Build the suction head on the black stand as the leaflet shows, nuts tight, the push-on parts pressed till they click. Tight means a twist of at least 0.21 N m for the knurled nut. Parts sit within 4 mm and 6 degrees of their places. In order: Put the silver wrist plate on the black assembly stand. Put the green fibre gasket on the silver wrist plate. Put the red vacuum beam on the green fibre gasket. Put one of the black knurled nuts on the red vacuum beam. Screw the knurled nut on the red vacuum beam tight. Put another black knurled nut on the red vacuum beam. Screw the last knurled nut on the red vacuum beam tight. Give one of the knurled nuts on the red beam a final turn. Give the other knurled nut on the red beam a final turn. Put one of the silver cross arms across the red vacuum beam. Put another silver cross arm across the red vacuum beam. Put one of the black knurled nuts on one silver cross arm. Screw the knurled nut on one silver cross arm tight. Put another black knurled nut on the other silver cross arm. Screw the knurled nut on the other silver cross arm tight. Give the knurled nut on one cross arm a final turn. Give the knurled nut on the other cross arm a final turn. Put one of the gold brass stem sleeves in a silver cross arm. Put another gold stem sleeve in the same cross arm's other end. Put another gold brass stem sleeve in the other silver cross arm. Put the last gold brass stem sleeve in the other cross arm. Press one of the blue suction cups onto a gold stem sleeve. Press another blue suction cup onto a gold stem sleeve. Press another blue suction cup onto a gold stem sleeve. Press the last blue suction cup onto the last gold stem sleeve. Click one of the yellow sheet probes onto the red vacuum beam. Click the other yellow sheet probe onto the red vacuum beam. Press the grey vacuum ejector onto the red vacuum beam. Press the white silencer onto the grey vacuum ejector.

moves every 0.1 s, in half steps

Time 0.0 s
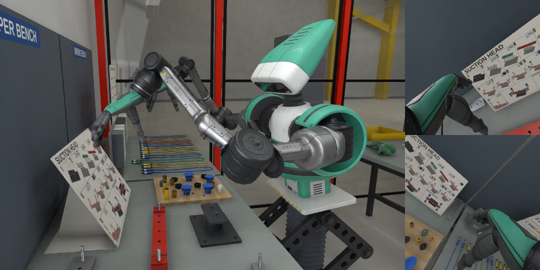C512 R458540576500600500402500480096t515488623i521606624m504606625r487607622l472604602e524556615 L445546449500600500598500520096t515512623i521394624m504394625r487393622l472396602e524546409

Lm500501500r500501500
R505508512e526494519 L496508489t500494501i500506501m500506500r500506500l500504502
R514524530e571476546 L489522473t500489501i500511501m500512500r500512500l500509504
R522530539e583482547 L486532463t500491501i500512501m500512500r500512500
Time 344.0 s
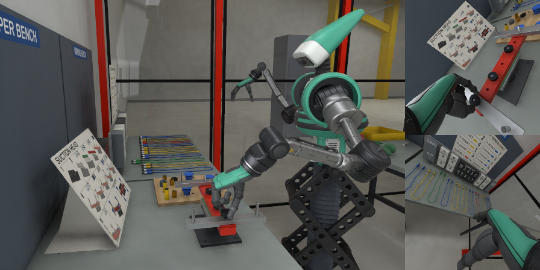C512 R561541704499600500402499519096t515488623i521606624m504606625r487607622l472604602e632560687 L515589430498600500595502469003t502465624i527439626m507456570r490458561l478460556e613561451

Lt495502500i504499499
Lt496503500i503498499
Lt502506500i498495500
Lt509508500i491493500
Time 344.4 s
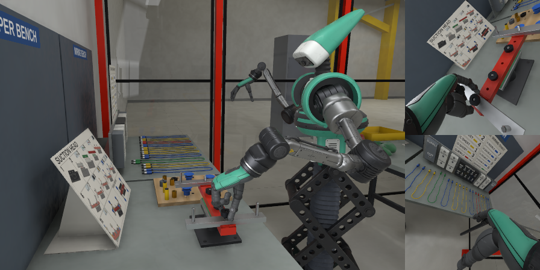C512 R561541704500600500402499519096t515488623i521606624m504606625r487607622l472604602e631560687 L515589429498600500595502469007t498468624i530436625m507456570r490458561l478460556e613561451

Lt515508500i487493500
Lt513504500i488497500
Lt508498499i493503499
Lt504491498i498510498
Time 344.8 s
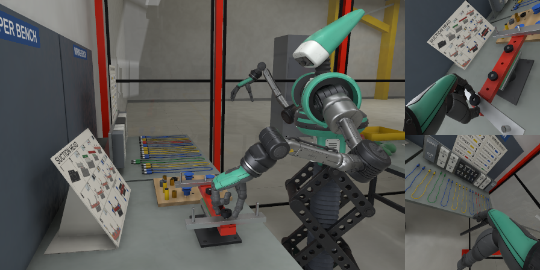C512 R561541704500600500402499519096t515488623i521606624m504606625r487607622l472604602e631560687 L515589429498600500595502469016t514474624i516431625m507456570r490458561l478460556e613561451

Lt502487497i501514497
Lt499488498i502513498
Lt498489498
Lt497488497i503513497
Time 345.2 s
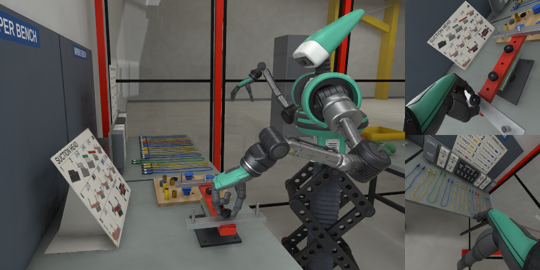C512 R561541704500600500402499519096t515488623i521606624m504606625r487607622l472604602e631560687 L515589429498600500595502469011t514470624i516434626m507456570r490458561l478460556e613561451

Lt497488497i504513496
Lt496487497i504514496
Lt497486497i504514496
Lt498485497i503515496
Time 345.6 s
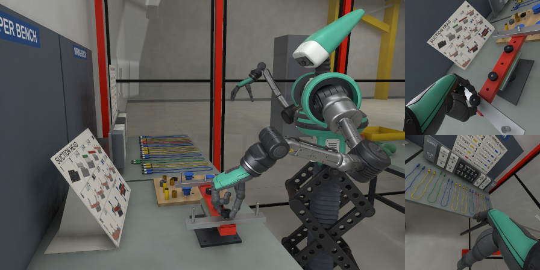C512 R561541704500600500402499519096t515488623i521606624m504606625r487607622l472604602e632560687 L515589430498600500595502469009t508469624i522435626m507456570r490458561l478460556e613561451

Lt499485498i502515497
Lt501485498i500515496
Lt496498500i502503500
Lt495501500i503500500
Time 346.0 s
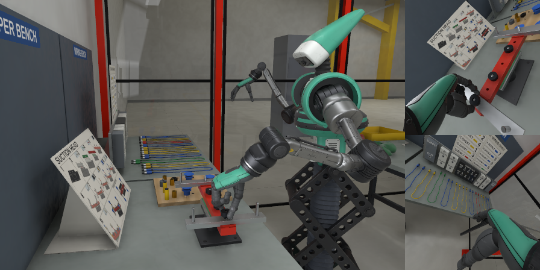C512 R561541704500600500402499519096t515488623i521606624m504606625r487607622l472604602e632560687 L515589430498600500595502469003t501465624i529439626m507456570r490458561l478460556e613561451

Lt495503500i503499500
Lt500505500i500497499
Lt507507500i494493499
Lt513508500i487492500
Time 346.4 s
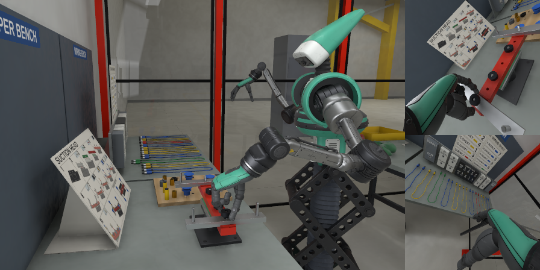C512 R561541704500600500402499519096t515488623i521606624m504606625r487607622l472604602e631560687 L516589429498600500595502469010t500470624i529435625m507456570r490458561l478460556e613561451

Lt514506500i486494500
Lt510501500i491500500
L500500500t505493499i496508499
Lt502487498i500513498
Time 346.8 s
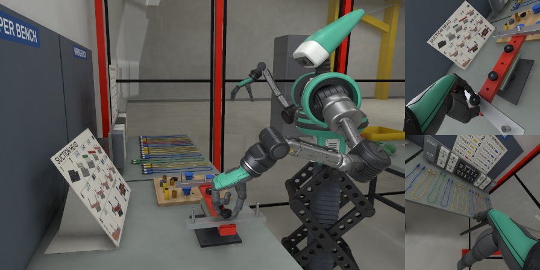C512 R561541704500600500402499519096t515488623i521606624m504606625r487607622l472604602e631560687 L515589429498600500595502469012t515471624i515433625m507456570r490458561l478460556e613561451

Lt501487497i501514497
Lt498489497i502513497
Lt498488497i503513497
Lt497488497i504513497
Lt497487497i505514496
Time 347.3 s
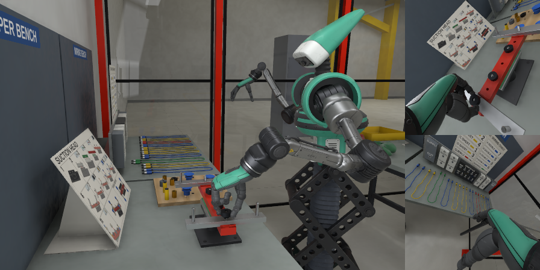C512 R561541704500600500402499519096t515488623i521606624m504606625r487607622l472604602e632560687 L515589429498600500595502469011t512470624i517434626m507456570r490458561l478460556e613561451

Lt496486497i505514496
Lt497485497i504515496
Lt498485497i502515496
Lt500485498i500516496
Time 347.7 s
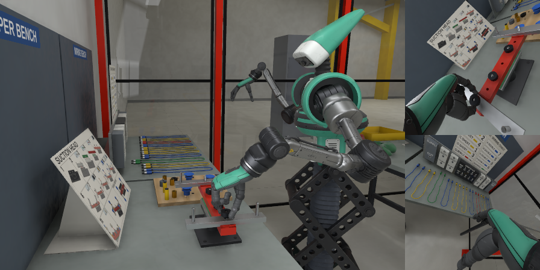C512 R561541704500600500402499519096t515488623i521606624m504606625r487607622l472604602e632560687 L515589429498600500595502469007t505468624i525436626m507456570r490458561l478460556e613561451

hold
Lt496500500i503502500
Lt495502500i504499500
Lt497504500i502498500
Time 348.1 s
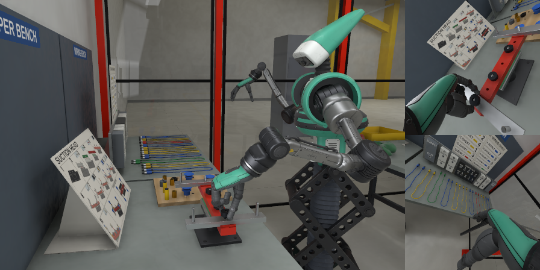C512 R561541704500600500402499519096t515488623i521606624m504606625r487607622l472604602e632560687 L515589430498600500595502469004t500465624i530438626m507456570r490458561l478460556e613561451

Lt503506500i496495500
Lt511508500i490493500
Lt515507500i486494500
Lt512503499i489498499
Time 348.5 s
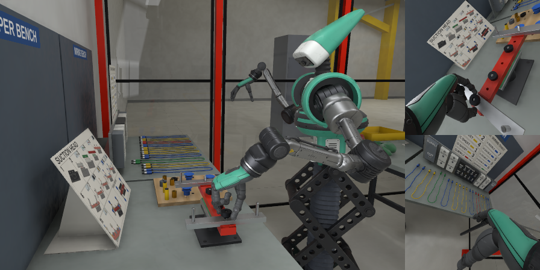C512 R561541704500600500402499519096t515488623i521606624m504606625r487607622l472604602e631560687 L516589429498600500595502469016t509474624i521431626m507456570r490458561l478460556e613561451

Lt507497499i494504499
Lt503490498i499511498
Lt501487498i501514498
Lt498488498i502514497
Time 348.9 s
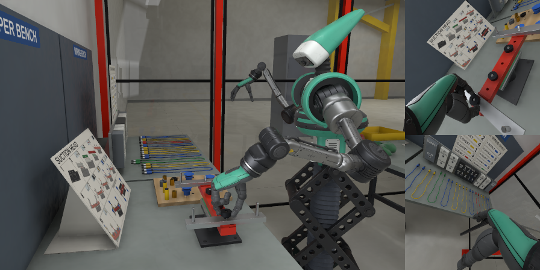C512 R561541704500600500402499519096t515488623i521606624m504606625r487607622l472604602e632560687 L515589429498600500595502469012t514471624i515433626m507456570r490458561l478460556e613561451

hold
Lt497488497i503513496
Lt497487497i505514496
Lt496486497i505514496
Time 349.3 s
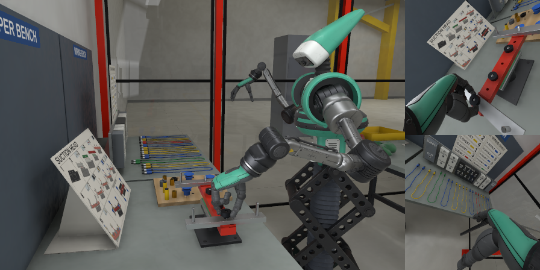C512 R561541704500600500402499519096t515488623i521606624m504606625r487607622l472604602e632560687 L515589430498600500595502469011t512470624i518434626m507456570r490458561l478460556e613561451

Lt496485497i504515496
Lt498485497i503515496
Lt499485498i501516496
Lt501485498
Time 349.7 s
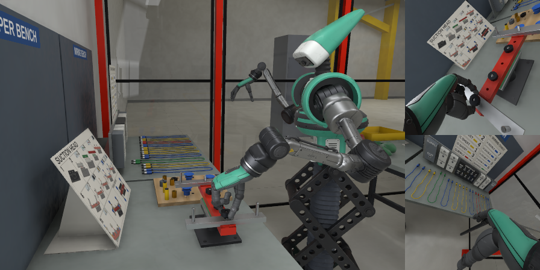C512 R561541704500600500402499519096t515488623i521606624m504606625r487607622l472604602e632560687 L515589430498600500595502469004t503465624i528437626m507456570r490458561l478460556e613561451

Lt496498500i502503500
Lt496502500i504500500
Lt496503500
Lt501506500i499497499
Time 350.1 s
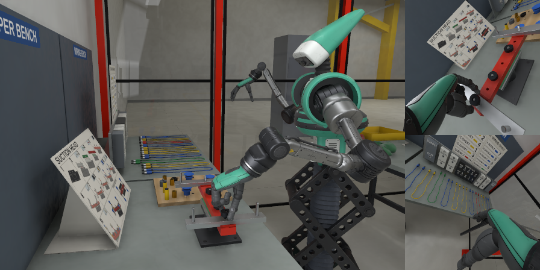C512 R561541704500600500402499519096t515488623i521606624m504606625r487607622l472604602e631560687 L515589429498600500595502469005t498467624i532437626m507456570r490458561l478460556e613561451

Lt508508500i492493500
Lt514508500i487492500
Lt514506500i487495500
Lt509499499i492502499
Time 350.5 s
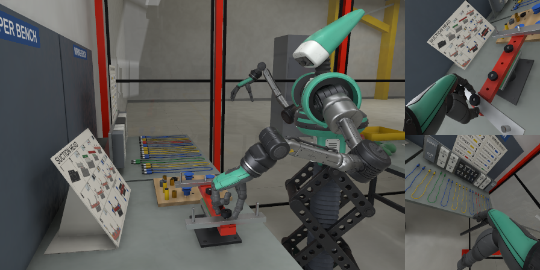C512 R561541704500600500402499519096t515488623i521606624m504606625r487607622l472604602e631560687 L516589429498600500595502469018t513475624i517429626m507456570r490458561l478460556e613561451

Lt504492498i497509498
Lt502486498i500514498
Lt498488498i501514498
Li502513497
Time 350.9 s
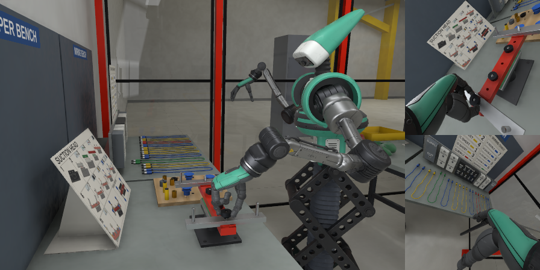C512 R561541704500600500402499519096t515488623i521606624m504606625r487607622l472604602e632560687 L515589430498600500595502469011t514471624i515433626m507456570r490458561l478460556e613561451

Lt498488497i504513496
Lt497488497
Lt496487497i504514496
Lt496486497i504514496
